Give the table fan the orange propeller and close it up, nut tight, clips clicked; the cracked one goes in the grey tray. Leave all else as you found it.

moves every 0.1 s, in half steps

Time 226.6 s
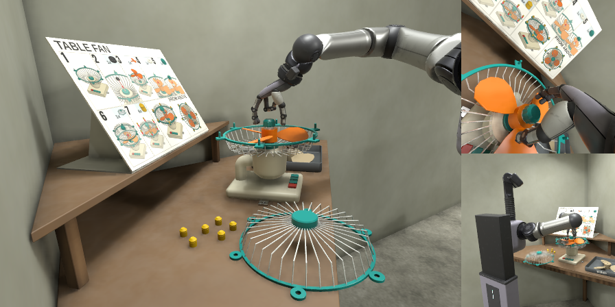C516 R524535444500600500417501555066t512500604i520579605m505578605r492533556e613487464

R504430471500494500500
R507430442500490500500
R510452403500486500500
R512476379500484500500
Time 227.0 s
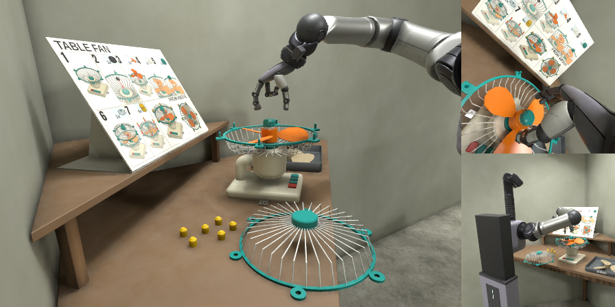C516 R525524437500600499414500551066t512500604i520579605m505578605r492533556e612482462

R514504364500484498500e452458477
R515522360500484498500e441460473
R515538362500484498500e430462466
R514548364500484500500e421464459
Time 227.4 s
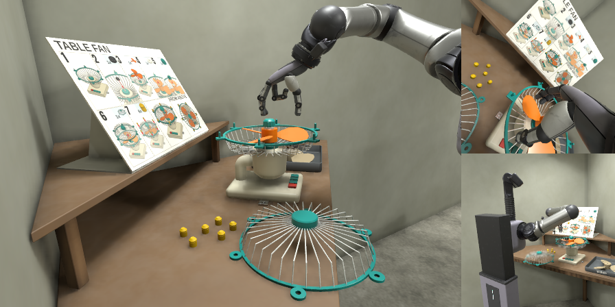C516 R527526414501600500410501543066t512500604i520579605m505578605r492533556e602474457

R514558368500484500500e412468453
R513566373498484500500e404476444
R514576379498484500500e398488439
R513586385498482500500e394502431
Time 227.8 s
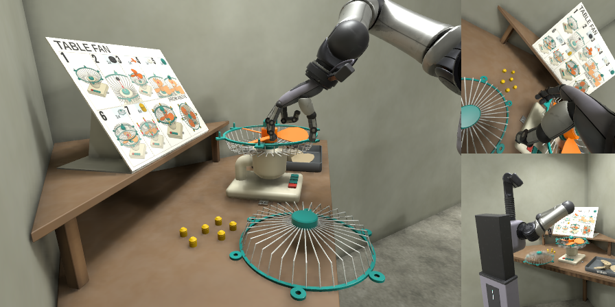C516 R530537393501600500406501535066t512500604i520579605m505578605r492533556e586469448

R511598397498482500500e394520431
R509606412500482500500e399538432
R507600438500486500500
R506584461500490500500
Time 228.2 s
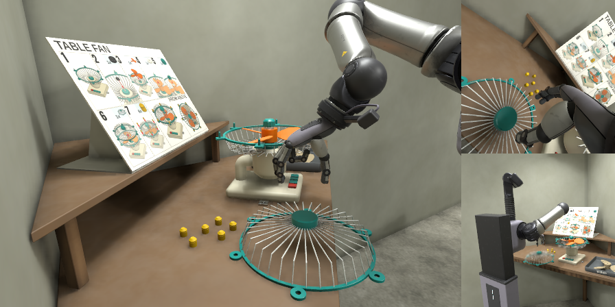C516 R531554377501600500403501525066t512500604i520579605m505578605r492533556e569474436

R503564481498492500500
R503548491
R502530498
hold
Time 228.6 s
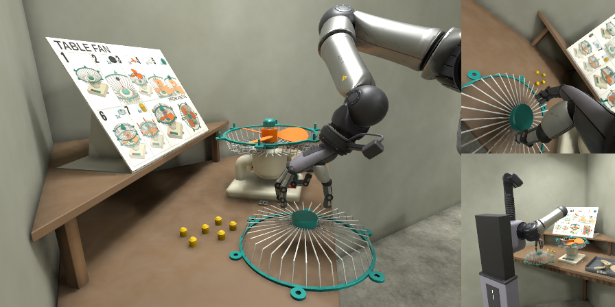C516 R532564375501600500402501522066t512500604i520579605m505578605r492533556e564480434

R500504498
hold
hold
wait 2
R502514498
